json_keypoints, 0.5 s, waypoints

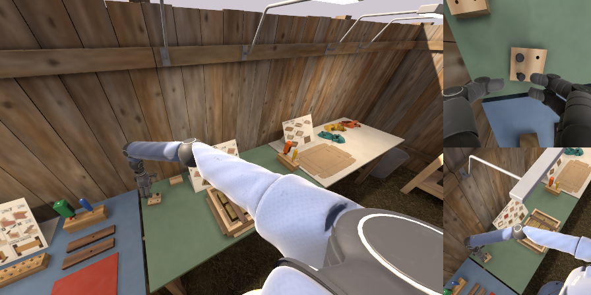R 929 98 73, 0 0 -100, -97 23 0, 43, tips 0 -34 159, 15 32 160, -15 32 160. Base. Camera 137 -43 932, 71 -38 -60, -47 -88 0
{"arm": {"points": [929.0, 98.0, 193.1, 959.9, 90.4, 73.2, 898.3, 105.2, 73.1], "thumb": [0.0, -33.8, 158.6], "index": [15.2, 32.1, 160.3], "middle": [-15.2, 32.1, 160.4]}, "base": [0.0, 0.0, 0.000]}

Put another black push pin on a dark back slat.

{"arm": {"points": [929.8, 97.8, 183.6, 959.6, 90.5, 63.7, 900.4, 104.7, 63.6], "thumb": [0.0, -33.3, 158.6], "index": [15.2, 31.3, 160.3], "middle": [-15.2, 31.5, 160.5]}, "base": [0.0, 0.7, 0.000]}
